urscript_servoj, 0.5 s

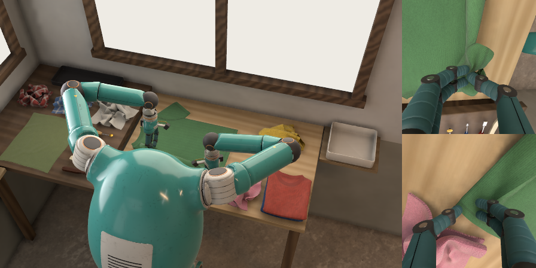R joints 84 57 -81 130 69 -80 61, 341 -127 778, 1 0 -100, 85 53 1, 21, tips 0 -20 146, 12 18 146, -12 19 146. L joints 96 64 -81 118 96 -81 78, 381 158 848, -18 1 -98, -98 -7 18, 0, tips 0 5 142, 12 -7 145, -12 -8 145. Torso joints 431. Base. Camera -800 -470 2407, 63 21 -75, 30 -95 -2
servoj([1.4639, 0.9975, -1.4072, 2.2649, 1.2116, -1.3993, 1.0605]) # right
rq_move(212) # right
set_thumb([0.000, -0.020, 0.146]) # right
set_index([0.012, 0.018, 0.146]) # right
set_middle([-0.012, 0.019, 0.146]) # right
servoj([1.6799, 1.1161, -1.4114, 2.0680, 1.6767, -1.4148, 1.3643]) # left
rq_move(255) # left
set_thumb([0.000, 0.005, 0.142]) # left
set_index([0.012, -0.007, 0.145]) # left
set_middle([-0.012, -0.008, 0.145]) # left
set_torso([0.431])
set_base([0.000, 0.000, 0.0000])

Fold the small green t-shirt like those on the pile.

servoj([1.4629, 0.9877, -1.4088, 2.2492, 1.2077, -1.3958, 1.0552]) # right
rq_move(255) # right
set_thumb([0.000, 0.004, 0.135]) # right
set_index([0.012, 0.000, 0.140]) # right
set_middle([-0.012, 0.000, 0.140]) # right
servoj([1.6814, 1.1170, -1.4105, 2.0697, 1.6773, -1.4155, 1.3656]) # left
set_thumb([0.000, -0.010, 0.134]) # left
set_index([0.012, 0.005, 0.138]) # left
set_middle([-0.012, 0.005, 0.139]) # left
